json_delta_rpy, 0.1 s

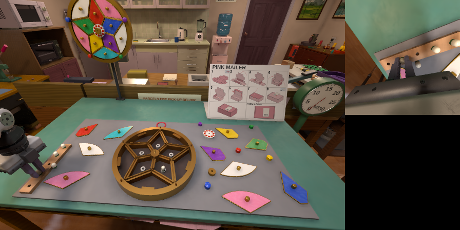R 517 497 895, 0 0 -100, 99 -14 0, 13. Base. Head 4 35. Camera 258 6 1341, 82 6 -57, 7 -100 0

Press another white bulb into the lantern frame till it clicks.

{"arm": {"position": {"x": 0.0, "y": 0.2, "z": 6.9}, "grip": 0.00}}
